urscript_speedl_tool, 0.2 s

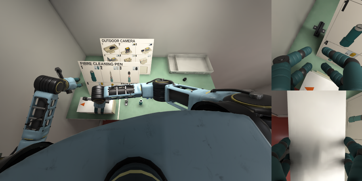R -242 619 164, -29 96 1, 3 0 100, 99, tips 19 -57 131, 19 59 131, -19 61 132, -19 -58 132. L -386 514 270, -20 86 46, 92 0 39, 18, tips 18 17 131, 19 -17 131, -19 -17 131, -19 17 131. Base. Head -14 66. Camera 742, 0 91 41, 100 0 0

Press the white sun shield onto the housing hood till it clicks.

speedl(in_tool([0.000, 0.000, -0.002, 0.00, 0.00, 0.00]), a=5) # right
rq_move(62) # right
set_thumb([0.000, 0.000, 0.000]) # right
set_index([0.000, 0.000, 0.000]) # right
set_middle([0.000, 0.000, 0.000]) # right
set_ring([0.000, 0.000, 0.000]) # right
speedl(in_tool([0.000, 0.000, 0.000, 0.00, 0.00, 0.00]), a=5) # left
rq_move(214) # left
set_thumb([0.000, 0.000, 0.000]) # left
set_index([0.000, 0.000, 0.000]) # left
set_middle([0.000, 0.000, 0.000]) # left
set_ring([0.000, 0.000, 0.000]) # left
set_base([0.000, 0.000, 0.00])
set_head([0.00, 0.00])
